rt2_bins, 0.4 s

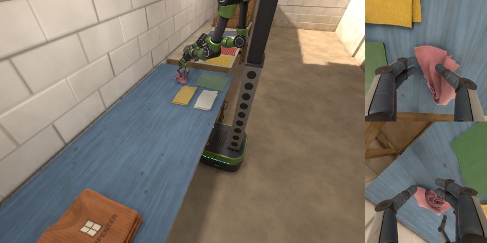R 456 -302 953, 14 0 -99, -86 50 -12, 36, tips 0 -27 145, 12 26 147, -12 26 146. L 488 -82 877, 0 0 -100, 100 0 0, 36, tips 0 27 146, 12 -26 147, -12 -26 147. Base. Camera -127 1414 1725, 29 -69 -67, -93 -37 -2

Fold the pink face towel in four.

0 128 128 128 128 128 128 182 128 128 128 128 128 128 128 128 128 128 128 121 128 128 128 183 128 128 128 128 128 128 128 128 128 128 128 128
